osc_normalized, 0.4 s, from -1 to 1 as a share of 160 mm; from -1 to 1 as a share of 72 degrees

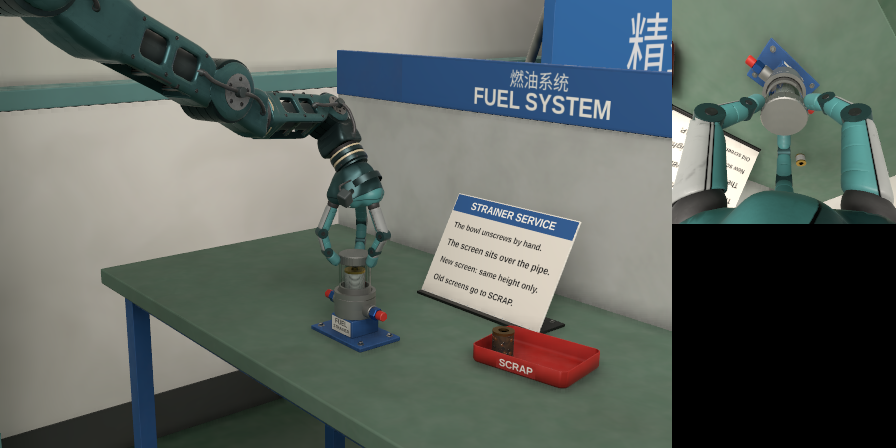R 633 58 147, 0 0 -100, -15 99 0, 52, tips 0 -34 153, 30 17 153, -30 17 152. Base. Camera -299 -1026 567, 61 75 -25, 77 -63 0

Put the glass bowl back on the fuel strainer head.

[0.004, -0.003, 0.001, 0.082, 0.039, 0.357, 0.14, 0.000, -0.046, -0.003, 0.039, 0.025, 0.002, -0.033, 0.022, 0.002, 0.000, 0.000, 0.000]
